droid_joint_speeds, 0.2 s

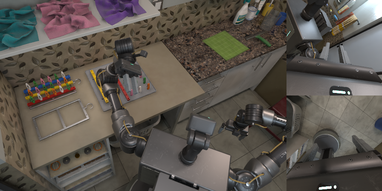R joints 113 40 -95 138 -84 19 -172, 386 -244 882, 0 0 -100, 0 -100 0, 110. L joints 91 44 -26 113 40 81 -126, 165 292 1319, -83 -51 -21, -51 56 65, 30. Torso joints 573. Base. Camera -297 114 1977, 56 16 -81, 34 -94 6

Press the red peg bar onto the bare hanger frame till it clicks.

[0.00, 0.00, 0.00, 0.00, 0.00, 0.00, 0.00, 0.00, -0.25, -0.35, 0.39, -0.15, 0.37, 0.07, 0.06, 0.73, 0.000, 0.000, 0.000, 0.00]
